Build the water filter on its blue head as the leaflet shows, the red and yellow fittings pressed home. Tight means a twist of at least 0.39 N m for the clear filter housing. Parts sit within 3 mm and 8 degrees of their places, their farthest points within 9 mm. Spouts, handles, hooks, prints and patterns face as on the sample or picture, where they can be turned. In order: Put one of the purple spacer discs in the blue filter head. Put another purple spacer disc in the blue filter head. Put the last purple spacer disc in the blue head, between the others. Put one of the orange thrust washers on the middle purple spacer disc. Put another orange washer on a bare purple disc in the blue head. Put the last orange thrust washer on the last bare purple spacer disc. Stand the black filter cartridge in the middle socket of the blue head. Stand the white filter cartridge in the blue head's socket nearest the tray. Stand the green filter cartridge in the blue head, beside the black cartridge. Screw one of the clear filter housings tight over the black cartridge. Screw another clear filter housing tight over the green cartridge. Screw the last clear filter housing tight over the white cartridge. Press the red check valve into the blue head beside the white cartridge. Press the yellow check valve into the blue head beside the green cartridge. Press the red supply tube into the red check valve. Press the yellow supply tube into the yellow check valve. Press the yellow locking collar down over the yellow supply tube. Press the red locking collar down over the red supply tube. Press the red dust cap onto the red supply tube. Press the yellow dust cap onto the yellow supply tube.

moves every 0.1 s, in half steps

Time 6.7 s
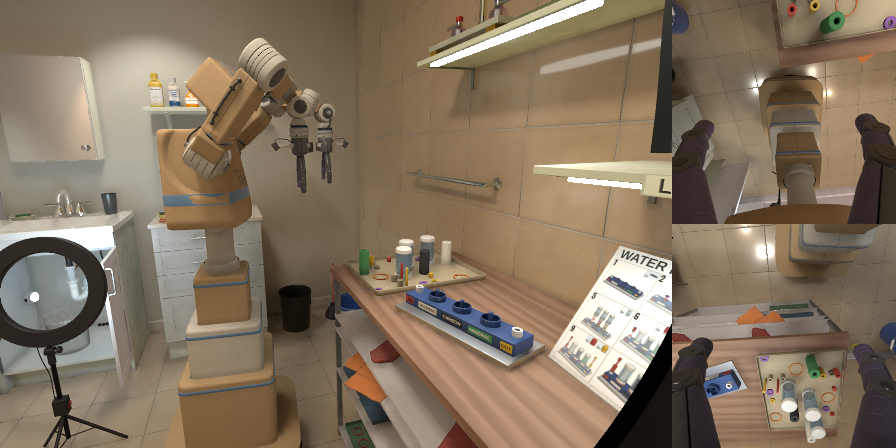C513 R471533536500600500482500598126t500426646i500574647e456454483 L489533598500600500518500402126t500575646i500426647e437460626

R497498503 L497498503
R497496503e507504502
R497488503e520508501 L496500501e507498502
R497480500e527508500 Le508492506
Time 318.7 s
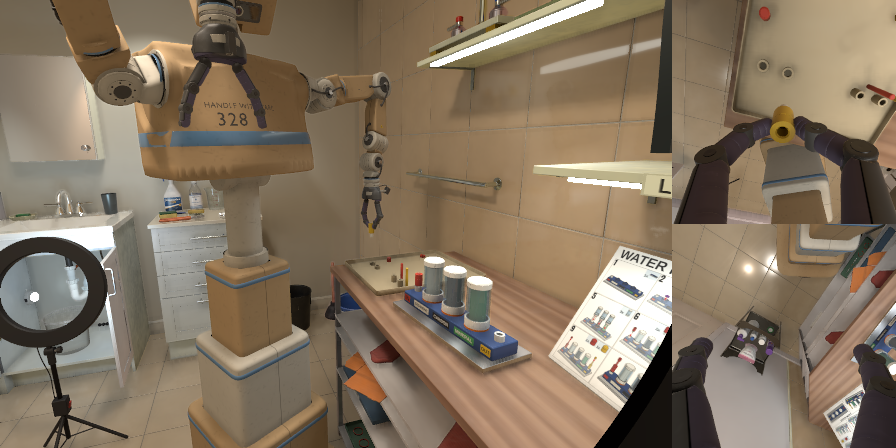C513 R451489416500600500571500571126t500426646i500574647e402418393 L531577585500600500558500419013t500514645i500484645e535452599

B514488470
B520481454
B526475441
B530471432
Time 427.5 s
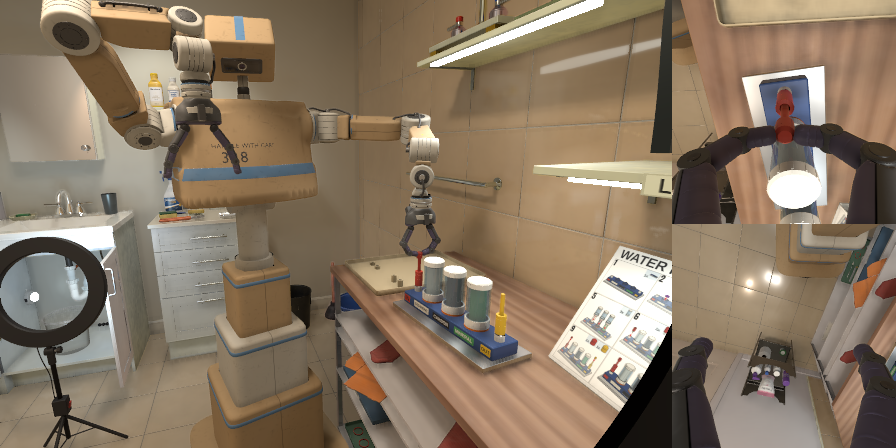C513 R426513452500600500586500551126t500426646i500574647e373441442 L559583506500600500596500529012t500515629i500487630e562491554

L498498501
hold
Lt500496498i500507497
Lt500499499i500502499
Lt500501500i500499500
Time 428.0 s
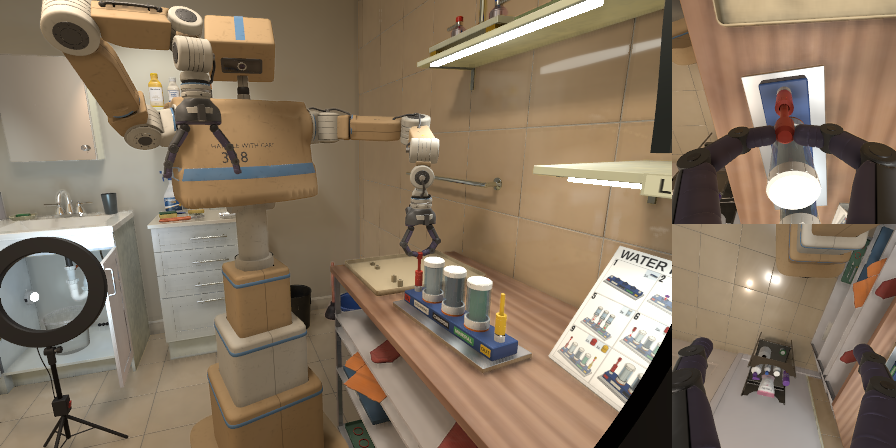C513 R426513452500600500586500551126t500426646i500574647e373441442 L559584506500600500596500529012t500516629i500487630e562491554

Lt500503500i500497500
hold
Lt500502500
Lt500501500i500498500
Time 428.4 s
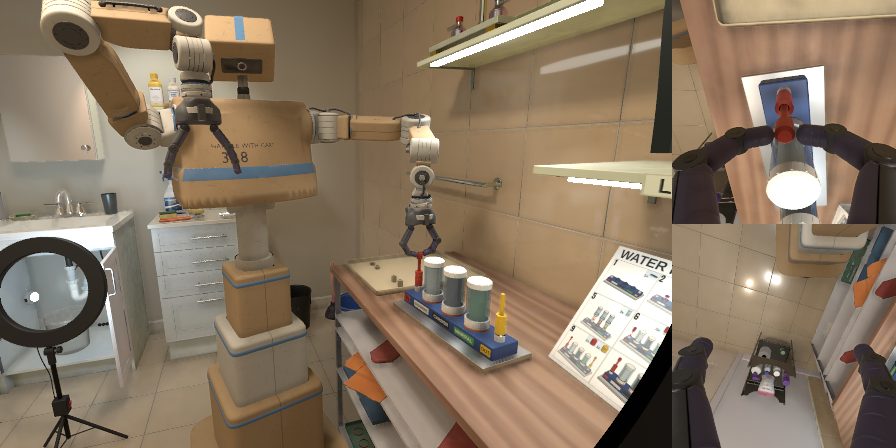C513 R426513452500600500586500551126t500426646i500574647e373441442 L559583506500600500596500529019t500519629i500483630e562491554

hold
hold
L497490503t500500501
L497484503
L498480501
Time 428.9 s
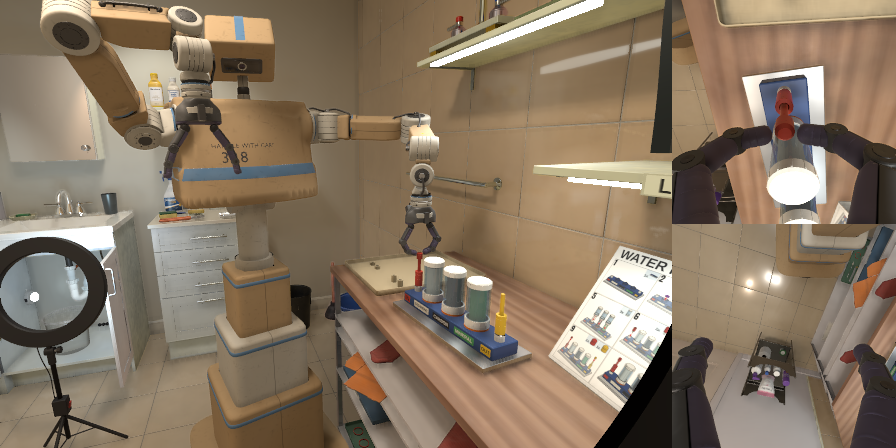C513 R426513452500600500586500551126t500426646i500574647e373441442 L559582506500600500596500529020t500519630i500483630e562490554

L498482501
L497486503
hold
hold
Lt500495500i500505500
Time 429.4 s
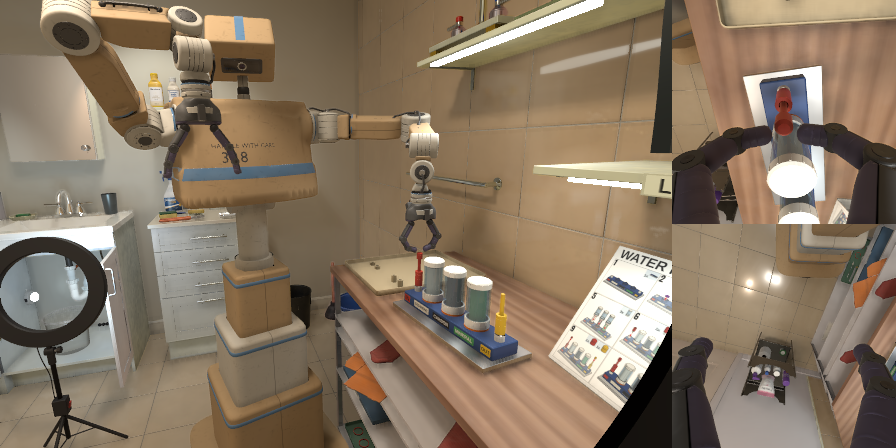C513 R426513452500600500586500551126t500426646i500574647e373441442 L559580506500600500596500529020t500519630i500482630e563489555

hold
Lt500495500i500505500
Lt500496500i500505500
Lt500497500i500505500
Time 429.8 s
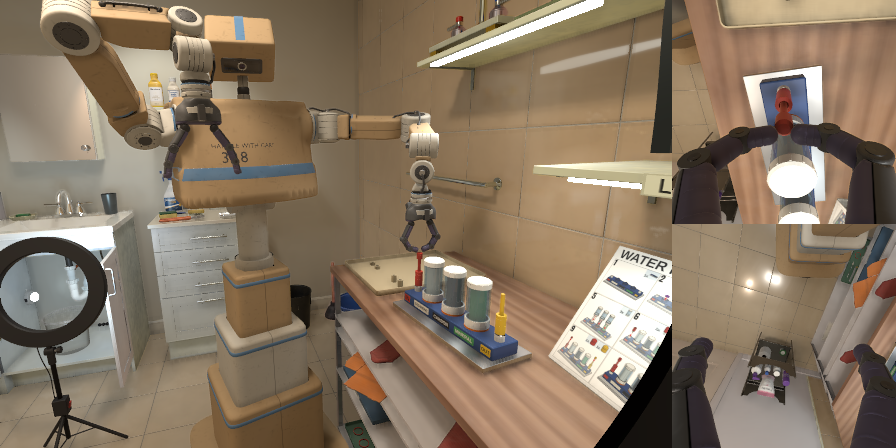C513 R426513452500600500586500551126t500426646i500574647e373441442 L559580506500600500596500529009t500513630i500488631e563489555

Lt500497500i500505500
Lt500496500i500505500
Lt500496500i500505500
L498498501t500496500i500504500
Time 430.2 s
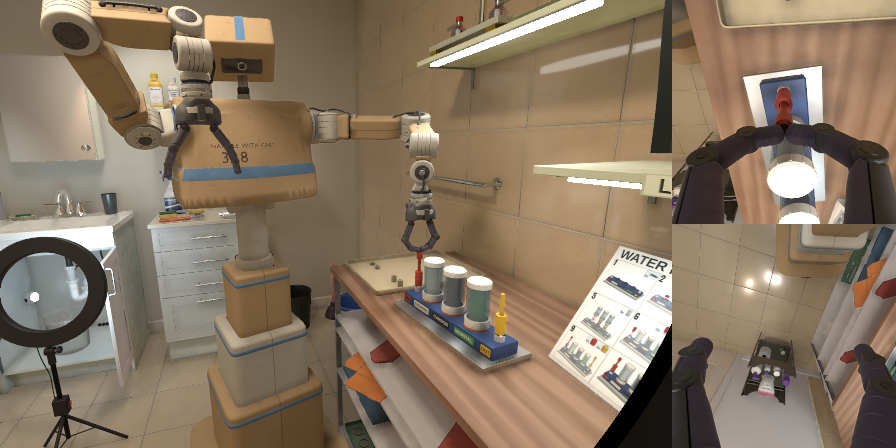C513 R426513452500600500586500551126t500426646i500574647e373441442 L559580506500600500596500529000t500509630i500493631e563489555

L498504501t500496500
L496510501t500496497i500507496
L494514502t500495496i500510494
L495520504t500489492i500519487
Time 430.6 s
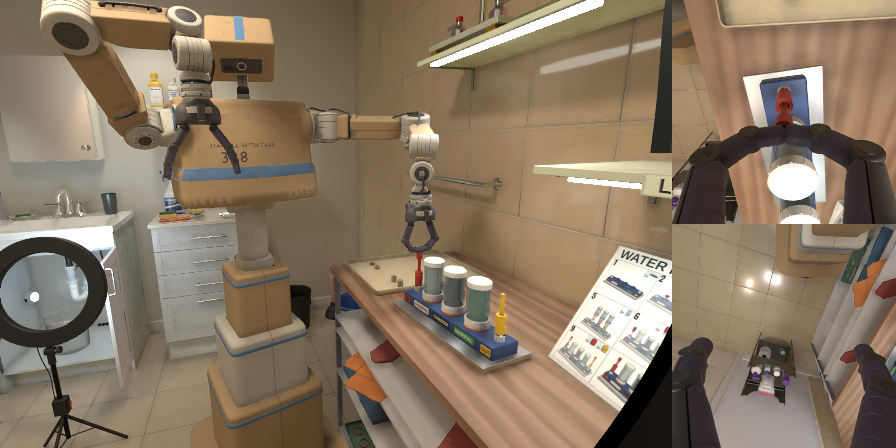C513 R426513452500600500586500551126t500426646i500574647e373441442 L559581506500600500596500529000t500507628i500495629e562490554

L497524505t500483488i500526479
L497526505
L497526505
Lt500484491i500525482
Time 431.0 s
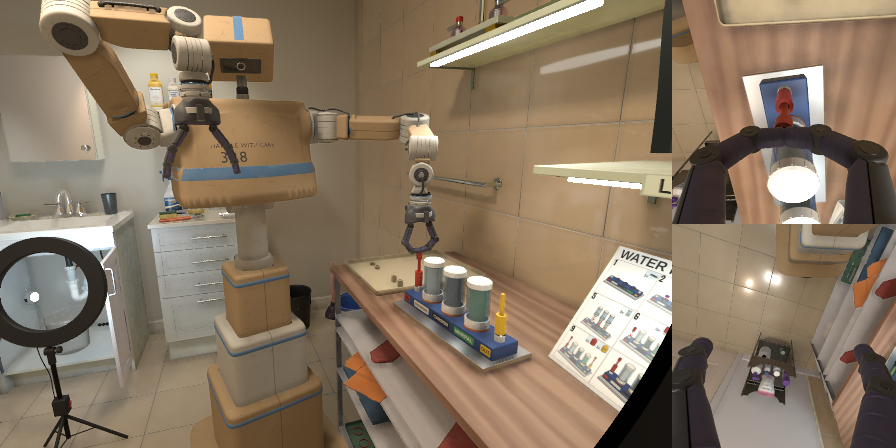C513 R426513452500600500586500551126t500426646i500574647e373441442 L559582506501600499596500529000t500507626i500496627e562491554

hold
hold
L497516505t500487494i500521487
L498506504t500489496i500518491
L500496503t500491497i500515493
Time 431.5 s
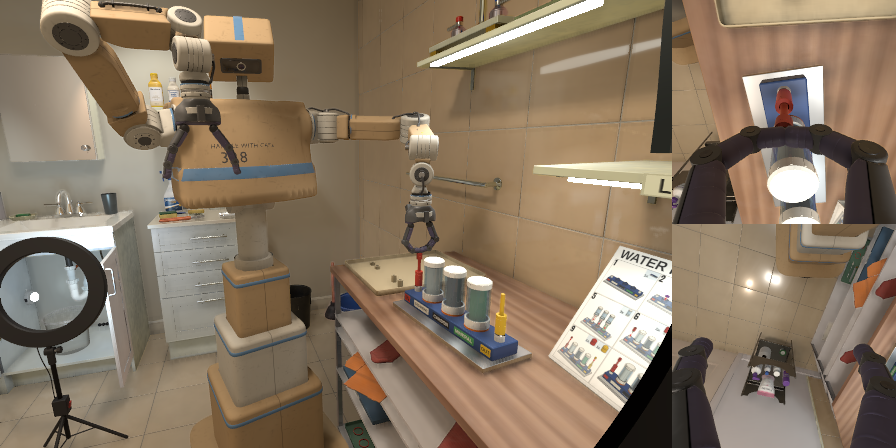C513 R426514452500600500586500551126t500426646i500574647e373441442 L559581506500600500596500529000t500507627i500496628e562490554

L498490501i500514493
L498490501t500496498i500508496
Lt500505500i500496499
Lt500511502i500487501
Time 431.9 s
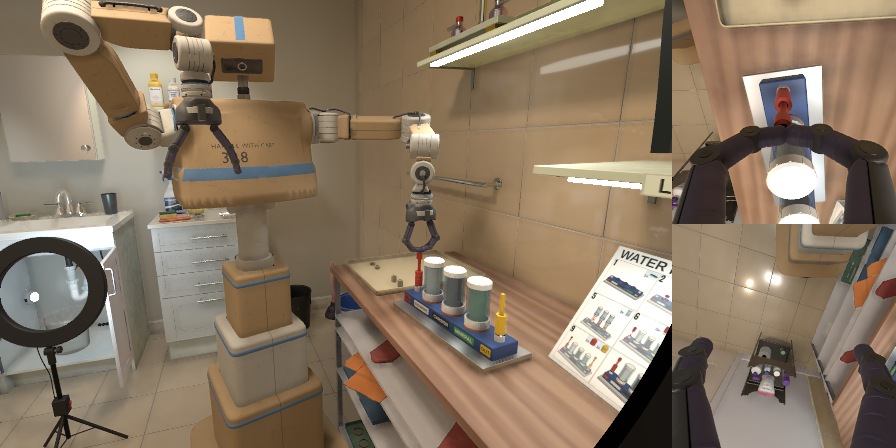C513 R426513452500600500586500551126t500426646i500574647e373441442 L559581506500600500596500529000t500509629i500495629e562490555

Lt500511502i500486501
Lt500507501
hold
hold
hold
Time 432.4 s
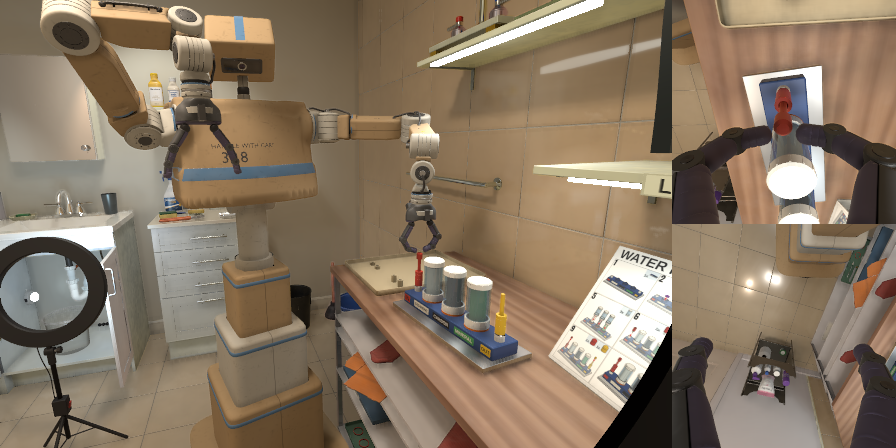C513 R426513452500600500586500551126t500426646i500574647e373441442 L559580506500600500596500529019t500518630i500482631e563490555

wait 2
L496502501
L496508501
L498512501
L498512501
